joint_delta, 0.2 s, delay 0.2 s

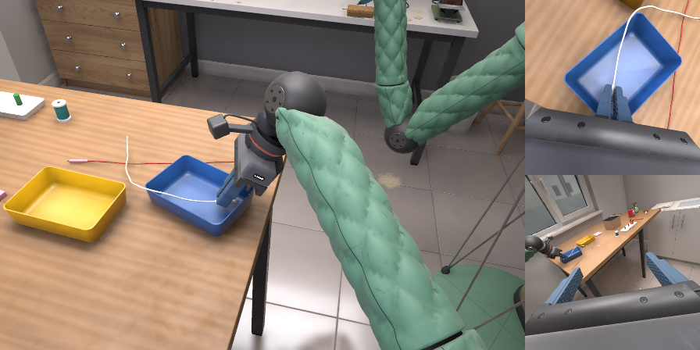R joints 28 10 31 133 -117 100 -17, 655 -381 224, 80 57 -19, 57 -82 -4, 110. L joints 59 43 -55 114 -135 96 62, 808 209 29, 50 7 -87, 14 -99 0, 6. Torso joints 560. Camera 714 687 504, 5 -75 -66, -100 -9 3

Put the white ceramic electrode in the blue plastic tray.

L494500497499494493501494
